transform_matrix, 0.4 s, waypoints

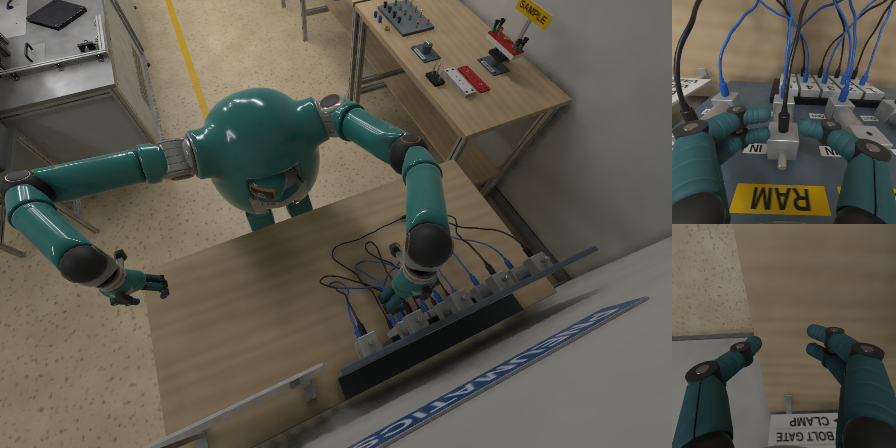R 345 -421 176, 1 0 -100, 0 100 0, 50, tips 0 -34 146, 12 33 147, -12 33 147. L 638 157 300, 15 0 -99, 0 100 0, 26, tips 0 23 130, 12 -21 131, -12 -21 130. Base. Camera 722 -65 974, -42 20 -88, 40 92 2
right matrix: -1.000 0.000 0.007 0.345 0.000 1.000 -0.004 -0.421 -0.007 -0.004 -1.000 0.176; gripper: 0.050; thumb: 0.000 -0.034 0.146; index: 0.012 0.033 0.147; middle: -0.012 0.033 0.147
left matrix: -0.989 0.002 0.147 0.638 0.001 1.000 -0.004 0.157 -0.147 -0.004 -0.989 0.300; gripper: 0.026; thumb: 0.000 0.023 0.130; index: 0.012 -0.021 0.131; middle: -0.012 -0.021 0.130
base: 0.000 0.000 0.000

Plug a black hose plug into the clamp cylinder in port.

left matrix: -0.960 -0.238 0.148 0.563 -0.236 0.971 0.033 0.215 -0.152 -0.003 -0.988 0.306; index: 0.012 -0.021 0.130; middle: -0.012 -0.022 0.131
